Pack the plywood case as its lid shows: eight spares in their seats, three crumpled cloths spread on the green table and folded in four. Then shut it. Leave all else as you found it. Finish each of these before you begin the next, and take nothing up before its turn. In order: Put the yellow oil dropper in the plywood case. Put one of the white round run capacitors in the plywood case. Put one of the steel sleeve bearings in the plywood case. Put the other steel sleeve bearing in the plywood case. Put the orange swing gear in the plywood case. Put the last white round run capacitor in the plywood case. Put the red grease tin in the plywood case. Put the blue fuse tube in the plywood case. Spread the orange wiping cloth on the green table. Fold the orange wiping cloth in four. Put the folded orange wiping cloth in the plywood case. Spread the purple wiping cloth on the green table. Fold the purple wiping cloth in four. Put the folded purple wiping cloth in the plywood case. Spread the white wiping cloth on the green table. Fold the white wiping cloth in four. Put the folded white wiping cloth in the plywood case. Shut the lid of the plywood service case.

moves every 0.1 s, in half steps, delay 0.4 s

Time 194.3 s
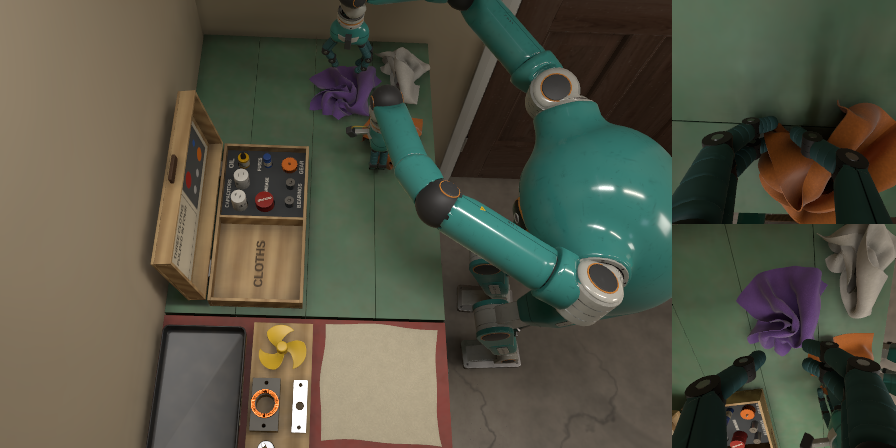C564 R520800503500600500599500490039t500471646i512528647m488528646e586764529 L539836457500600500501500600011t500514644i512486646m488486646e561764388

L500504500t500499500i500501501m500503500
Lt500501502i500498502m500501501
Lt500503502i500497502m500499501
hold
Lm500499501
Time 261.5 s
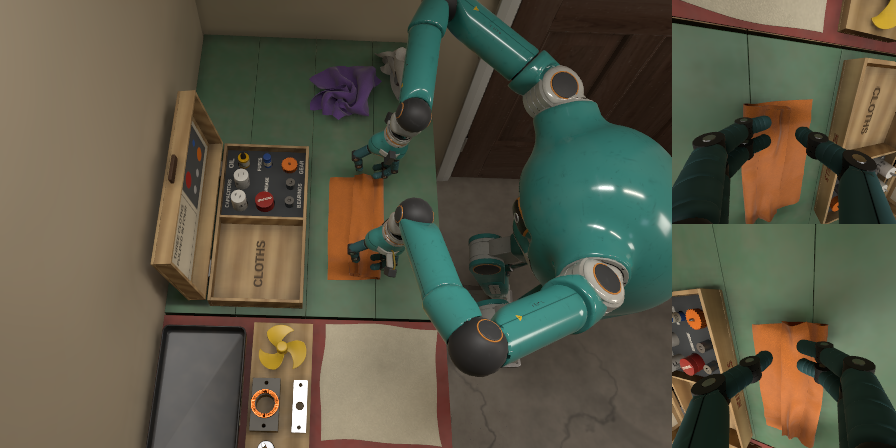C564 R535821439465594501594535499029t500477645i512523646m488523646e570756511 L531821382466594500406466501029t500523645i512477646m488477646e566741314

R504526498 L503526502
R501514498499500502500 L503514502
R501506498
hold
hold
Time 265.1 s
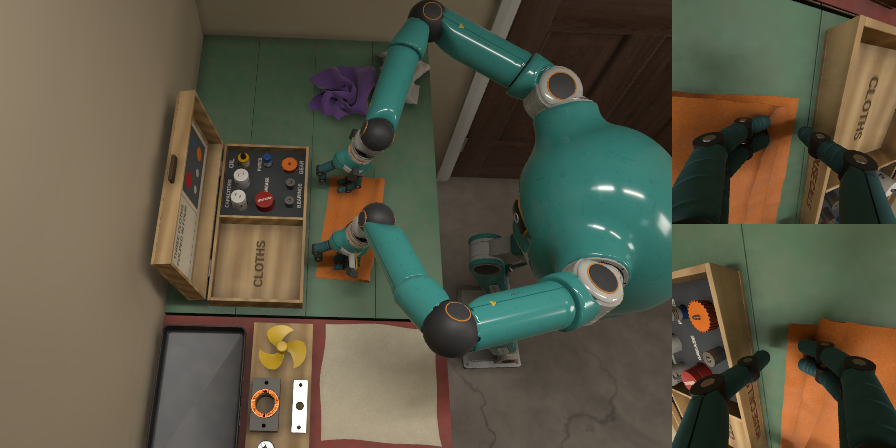C564 R512832437463593501593537499030t500476645i512523646m488523646e563764503 L509832385462593501407462502030t500524645i512477646m488477646e558750322

hold
hold
hold
R499490502 L497490498
R496478502 L495478494498500499500e506484499
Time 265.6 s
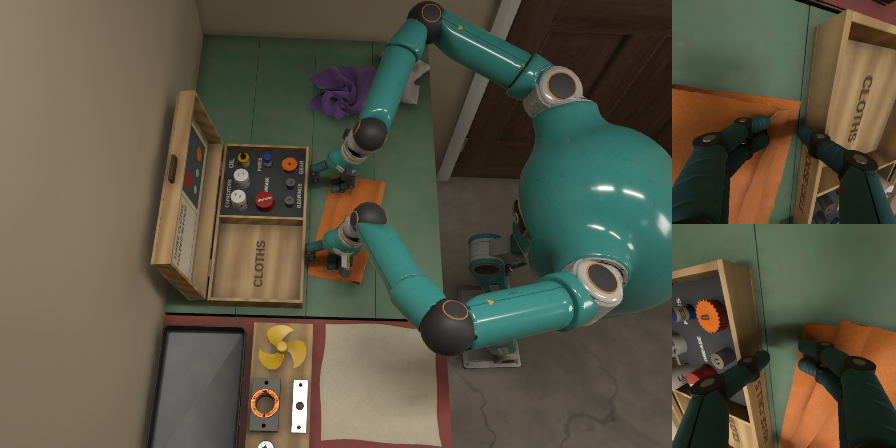C564 R509832437463593501593537499030t500476645i512523646m488523646e562763502 L506832385462593501407462502030t500524645i512477646m488477646e558751322

R499470504500504497500 L497468490499500494500
R507468507499508492500 L502466484500500490500
R513470509496512485500 L504466476500498486500
R516474512495516482500 L508468471498498482500
R521476512497520480500 L512470472499500480500
R522476513498520479500 L512470472499500480500
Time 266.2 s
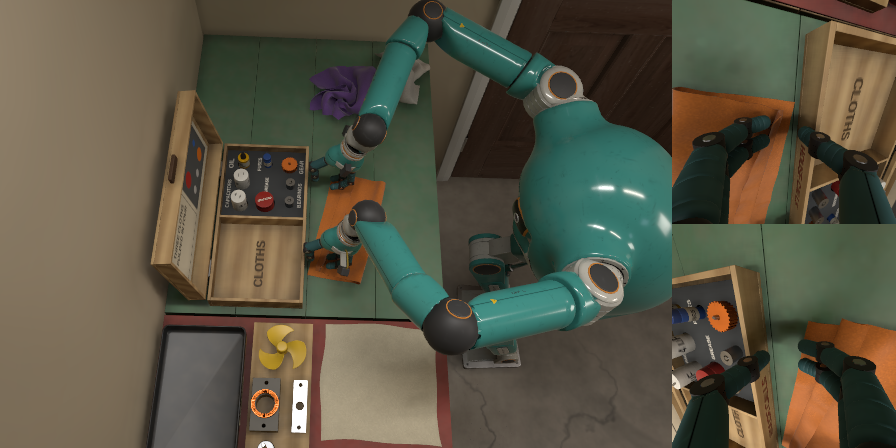C564 R509827438464593501593536497030t500476645i512523646m488523646e563760503 L506827384465594501406465502030t500524645i512477646m488477646e559748321

R522476513496518478500 L512470472499500480500
R522476513495518479500 L512470472501500478500
R522476513497518480500 L512472472499500477500
R521478512497518480500 L512472472498500479500
R518482510497514483500 L509476477499500484500
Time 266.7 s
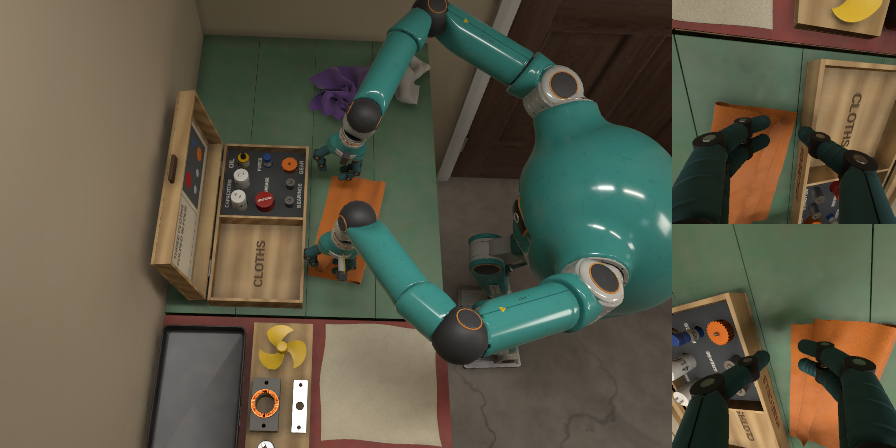C564 R514820441481598502596519481030t500476645i512523646m488523646e564758503 L509819376481598500402481501030t500524645i512477646m488477646e562746317

R513486506498510489500 L507484483500500490500
R508492503499506494500 L504492491500500493500
hold
hold
hold
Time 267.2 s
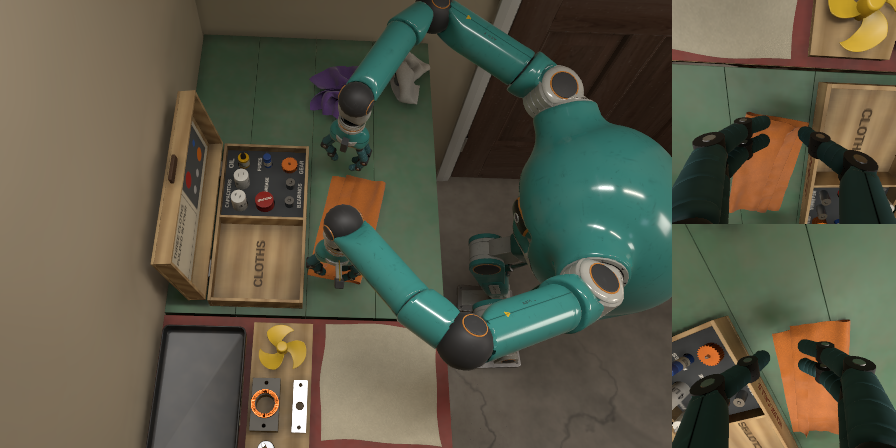C564 R520814444498600500594502466030t500476645i512523646m488523646e565756504 L512812370498600500400498501030t500524645i512477646m488477646e563745315

R509508494500498500500t500499500i500501500m500501500 L505508506499504502500t500501500i500499500m500499500
R520514489501496498500t500497500i500503500m500503500e502498501 L512516514500508500500t500503500i500497500m500497500
R530520485500494497500e504498505 L517524522500512500500
R537522482498492499500t500496500i500504500m500504500 L520528527500514500500t500504500i500496500m500496500
R540524482498492499500 L522530528498514499500i500497500
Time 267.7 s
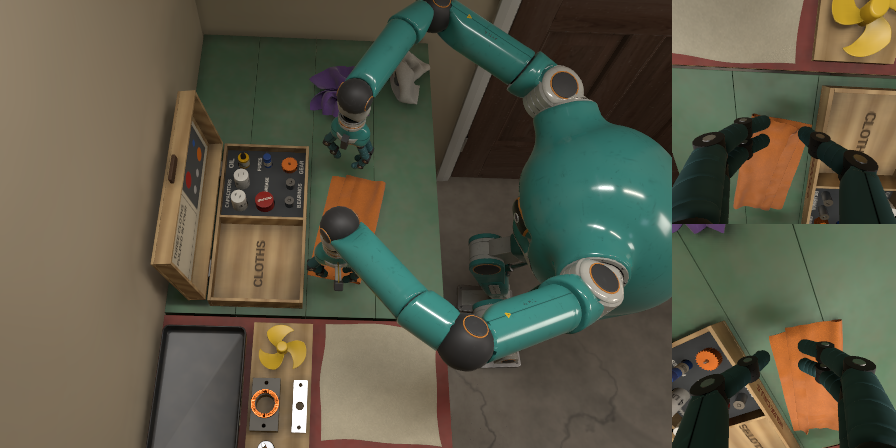C564 R521814444499600500594501465030t500476645i512523646m488523646e565756504 L513811369500600500400500502030t500524645i512477646m488477646e563746315

R540524482498492499500t500496500i500504500m500504500 L525532527500514497500t500504500i500496500m500496500
R540524482500492497500 L523532526501514498500e492504514
R538526480501492498500t500497500i500503500m500503500 L520532527500514500500t500503500i500497500m500497500
R532530483500494500500 L518536523500512500500
R524536487498496499500 L515540518501510498500
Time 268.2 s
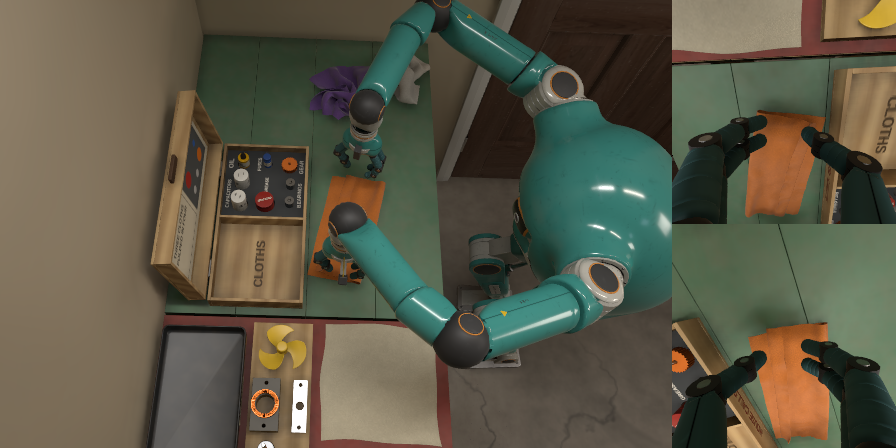C564 R530819440501600500596499471039t500471645i512527646m488528646e566757505 L518818375501600499401501513039t500529645i512473646m488472646e561748317

R513536495 L509536509i500499500
R506528499 L503528502
R500514500 L500516500
hold
hold
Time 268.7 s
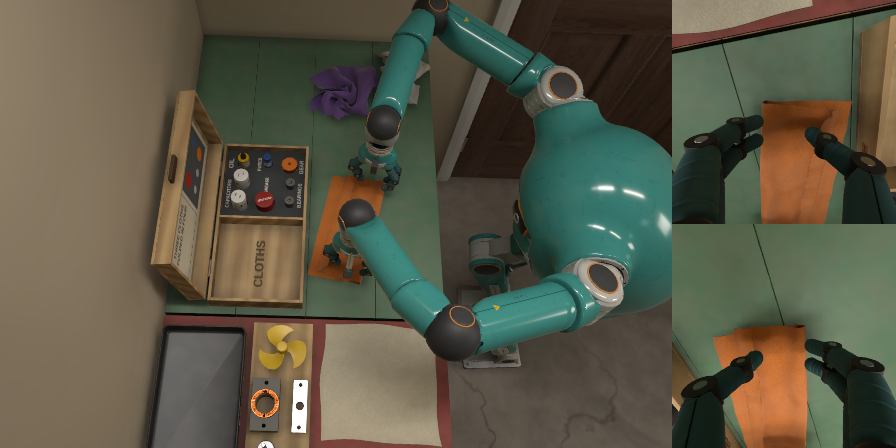C564 R538828436502600500597498476046t500468645i512531647m488531646e564761505 L523828381502600500403502524045t500532645i512470646m488469646e559751320

hold
R497506500 L497506500
R494512501e498500496 L496512499
R492516501 L494516501
R492512501 L496514502
R496510502
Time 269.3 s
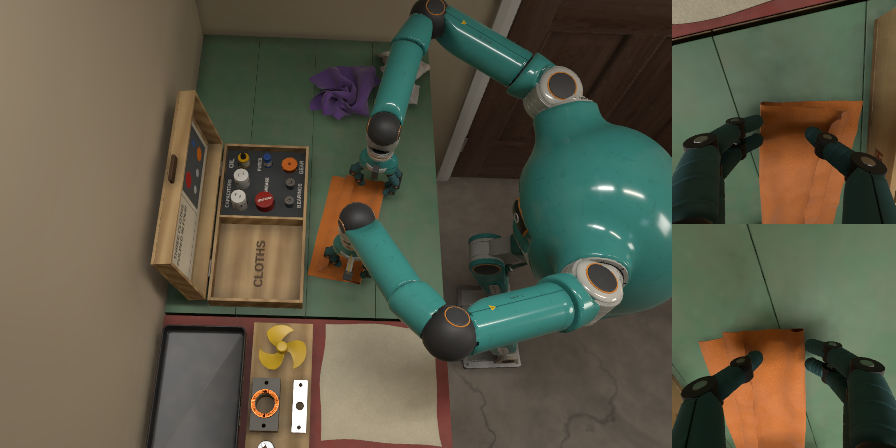C564 R539831436502600499597498476046t500468645i512531647m488531646e564762505 L523831381502600500403502524046t500532645i512469646m488469646e558752320

hold
hold
hold
L498502499
R500504500 L500506500
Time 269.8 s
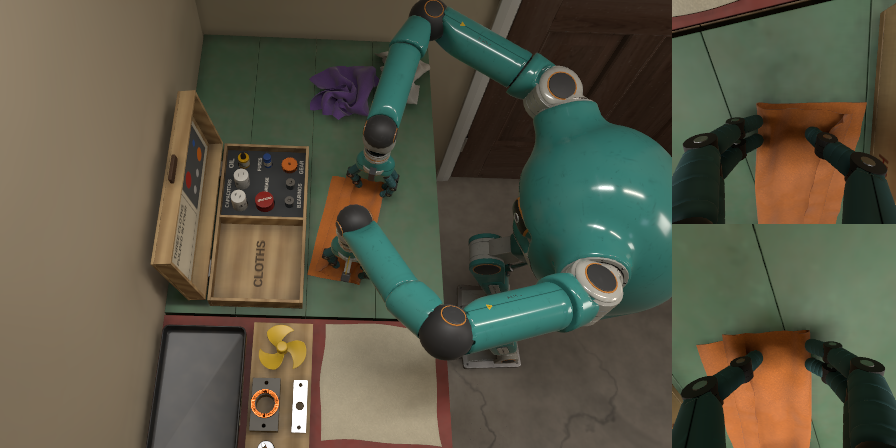C564 R537834436502600499597498476046t500468645i512531647m488531646e564763505 L522834382502600500403502524046t500532645i512469646m488469646e557754321

R500508500 L500508500
R500508500 L500508500
R500508500 L500508500
L501510498
R500508500
hold
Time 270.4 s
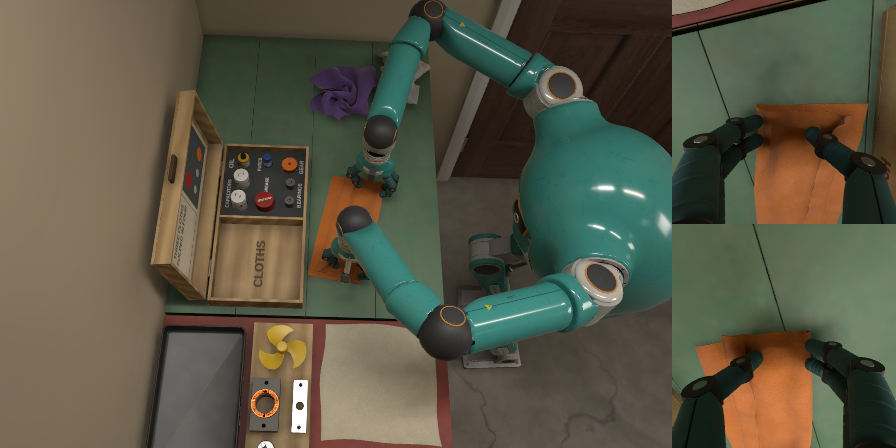C564 R537834436502600499597498476045t500468645i512531647m488531646e564763505 L522835381502600500403502524045t500532645i512469646m488469646e557754321

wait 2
Rt500503500i500498500m500498500 Lt500497500i500502500m500502500
Rt500509498i500493499m500493499 Lt500491498i500507499m500507499
Rt500516496i500488497m500488497 Lt500484496i500512497m500512497
Rt500515496i500488497m500488497 Lt500485496i500512497m500511497
Rt500510498i500491499m500491499 Lt500490498i500509499m500508499
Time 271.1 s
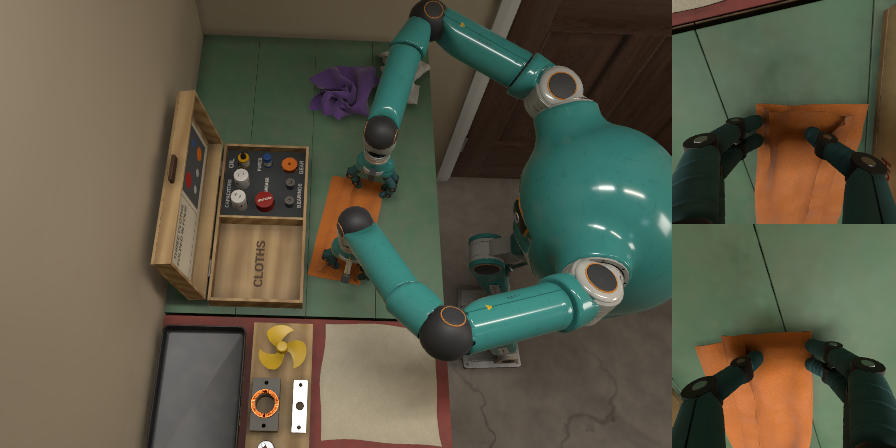C564 R537835436501600499597499476045t500469645i512531646m488531646e564764505 L522835381501600500403501524045t500532645i512469646m488470646e557754321

R502506501t500503500m500496500 L500506500t500497501i500504501
Rt500499502i500499501m500499501 Lt500501502i500501501m500501501
R499508502t500498502i500500501m500500501 L500506500t500502502i500500501m500500501
R499508502t500497503i500501502m500501502 L500508500t500503502i500499501m500499501
Rt500496502 Lt500504502m500499501
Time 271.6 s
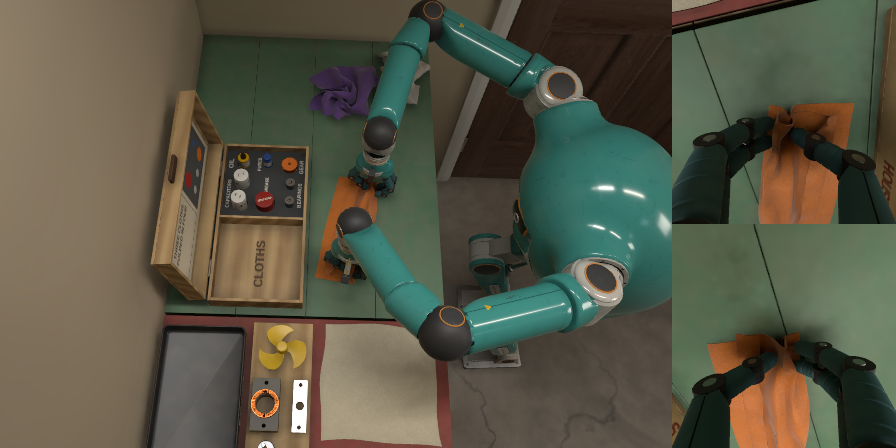C564 R537835436502600499597498476016t500485642i512518644m488518644e563764505 L522836381501600500403501524016t500515642i512483644m488482644e557754321

Ri500502501m500502501 Li500498501m500498501
Rt500493502i500505501m500505501 Lt500507503i500495502m500496502
R499508502t500490502i500507501m500507501 Lt500510503i500492502m500493502
Rt500489502i500508501m500508501 Lt500510502i500492502m500492502
Rt500489502i500507501m500507501 Lt500510502i500492502m500492502
Rt500490502i500506501m500506501 L501508498t500510501i500492501m500492501
Rt500491502i500505501m500505501 Lt500509502m500493501
R499508502t500492503i500505502m500505502 Li500493501
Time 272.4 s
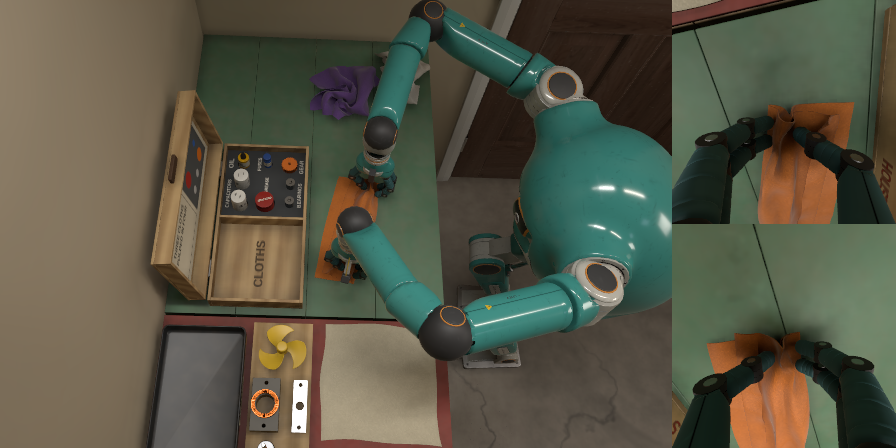C564 R537835436501600499597498476026t500479644i512522645m488522646e564764505 L522836381501600500403501524025t500521644i512479646m488479646e557754321

Rt500500501i500499501m500499500 Lt500498500i500501500m500502500
Rt500512497i500491498m500490498 Lt500489497i500510498m500510498
R502508501t500522492i500483495m500482494 Lt500479493i500518495m500518495
R502508501t500522492i500483495m500482495 L500508500t500476490i500520494m500520493
Rt500514496i500488497 Lt500483494i500514496m500515496
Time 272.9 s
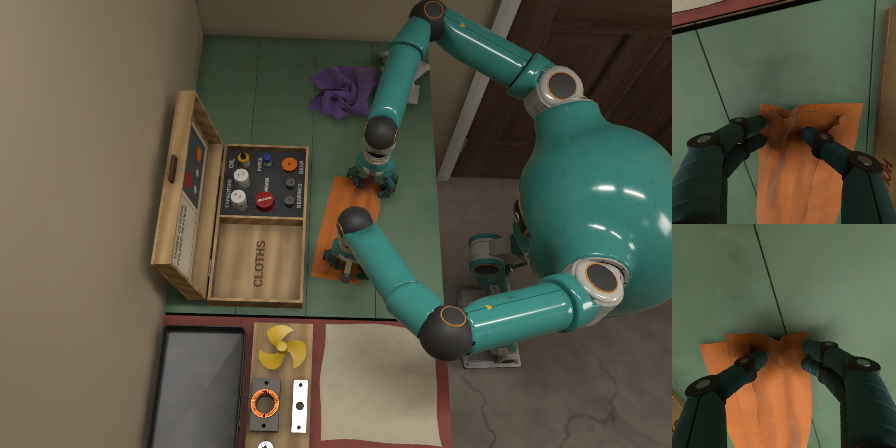C564 R537835436501600499597499476037t500473645i512527647m488527647e564764505 L522835381501600500403501524038t500528645i512473646m488473646e557754321

R500504500t500502501i500496500m500496500 Lt500494500i500506500m500506500
R500504500t500498503i500499501m500499501 L500504500t500501503i500501502m500500502
R500506500t500496503i500501502m500500502 L500508500t500503503i500500502m500500502
R500508500t500495503i500502502m500501502 Lt500504503i500499502m500499502
Rt500495503m500502502 Lt500504503
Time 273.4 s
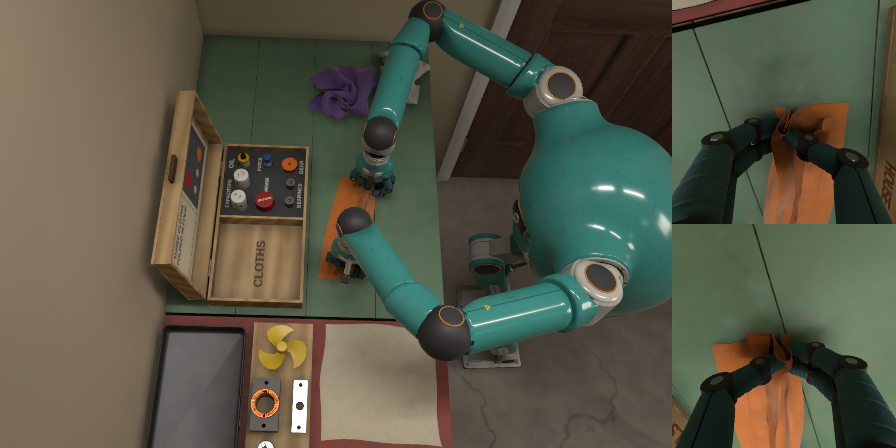C564 R537835436502600499597498476002t500492640i512511643m488511643e563764505 L522836381502600500403502524001t500508640i512490643m488490643e557755321

Rt500495503i500503502m500503502 L498508499t500504503i500497502m500497502
R499508502t500492503i500506502m500506502 Lt500507503i500494502m500494502
Rt500489503i500508502m500509502 Lt500511503i500490502m500491502
Rt500488503i500509502m500510502 Lt500512503i500490502m500490502
R500508500t500488503i500509502m500510502 L501508498t500512503i500490502m500490502
Rt500490503i500508502m500509502 Lt500511503i500491502m500491502
R499508502t500491503i500507502m500508502 Lt500510502m500492501
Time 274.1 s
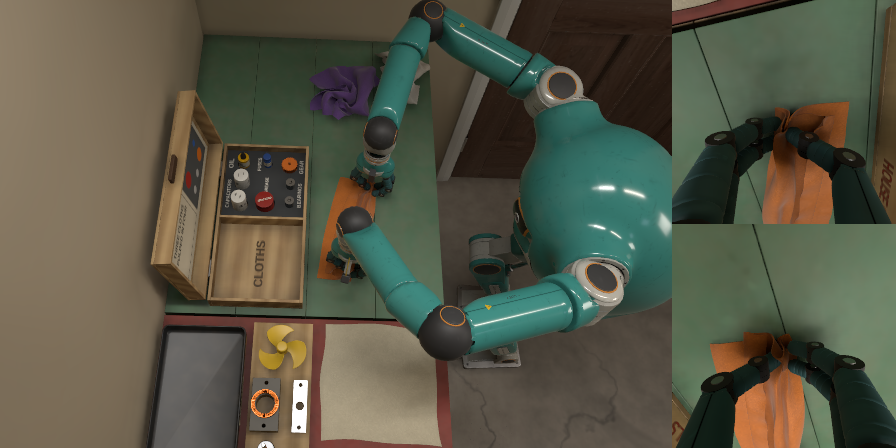C564 R537835436501600499597498476009t500487643i512514645m488513645e564764505 L522836382501600500403501524008t500512643i512487645m488487645e557754321

Rt500492503i500506502 Lt500509502i500494501
Rt500500501i500499500m500499500 L498508499t500499500i500501500m500502500
R500508503t500510497i500491498m500491498 Lt500490498i500507498m500509498
Rt500518493i500485495m500484495 Lt500481493i500515495m500517495
Rt500518493i500485495m500484495 L501508498t500476489i500519493m500520492
